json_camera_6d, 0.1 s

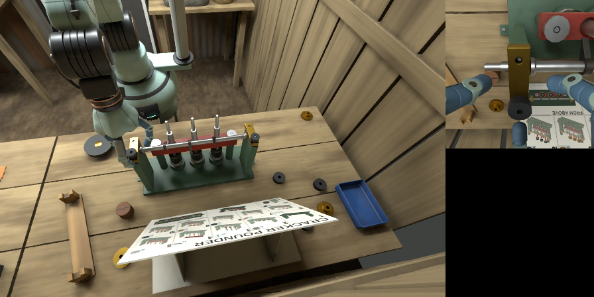R -235 4 549, -2 64 76, 94 26 -20, 65, tips 0 -41 147, 35 20 147, -35 20 147. Base. Camera 685, 4 -57 -82
{"arm": {"position": [-0.235, 0.004, 0.549], "rotation": [0.328, -0.719, 0.612, 0.945, 0.260, -0.200], "gripper": 0.065, "thumb": [0.000, -0.041, 0.147], "index": [0.035, 0.020, 0.147], "middle": [-0.035, 0.020, 0.147]}, "base": [0.000, 0.000, 0.000]}

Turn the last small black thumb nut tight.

{"arm": {"position": [-0.238, -0.006, 0.562], "rotation": [0.319, -0.664, 0.676, 0.948, 0.218, -0.233], "gripper": 0.081, "thumb": [0.000, -0.048, 0.146], "index": [0.042, 0.025, 0.147], "middle": [-0.043, 0.024, 0.147]}, "base": [0.000, 0.000, 0.000]}
